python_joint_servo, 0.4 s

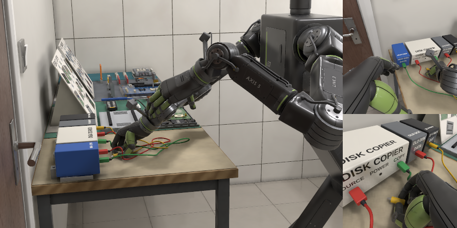R joints 55 3 -72 69 6 -91 134, 609 -14 -2, 44 22 -87, 44 -90 0, 0, tips 18 35 106, 19 56 108, 7 43 65, -9 40 58, -21 39 53. L joints 36 56 -22 122 68 -71 58, 466 189 202, 1 -58 -82, -100 -2 0, 96, tips 15 12 123, 21 -106 124, 4 -106 125, -13 -107 122, -28 -104 102. Torso joints 440. Base. Camera 688 1448 515, -17 -95 -25, -98 18 -2
right.servo_j([0.962, 0.053, -1.258, 1.210, 0.105, -1.587, 2.337])
right.gripper.move(0.000)
right.move_thumb(0.018, 0.035, 0.106)
right.move_index(0.019, 0.056, 0.108)
right.move_middle(0.007, 0.043, 0.065)
right.move_ring(-0.009, 0.040, 0.058)
right.move_little(-0.021, 0.039, 0.053)
left.servo_j([0.636, 0.979, -0.375, 2.137, 1.192, -1.244, 1.008])
left.gripper.move(0.096)
left.move_thumb(0.015, 0.012, 0.123)
left.move_index(0.021, -0.106, 0.124)
left.move_middle(0.004, -0.106, 0.125)
left.move_ring(-0.013, -0.107, 0.122)
left.move_little(-0.028, -0.104, 0.102)
torso.move(0.440)
base.move(0.000, 0.000, 0.000)

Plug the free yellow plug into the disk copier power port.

right.servo_j([1.005, 0.070, -1.164, 1.307, 0.159, -1.688, 2.305])
right.move_thumb(0.018, 0.043, 0.102)
right.move_index(0.021, 0.047, 0.104)
right.move_middle(0.007, 0.045, 0.063)
right.move_ring(-0.010, 0.042, 0.056)
right.move_little(-0.021, 0.040, 0.052)
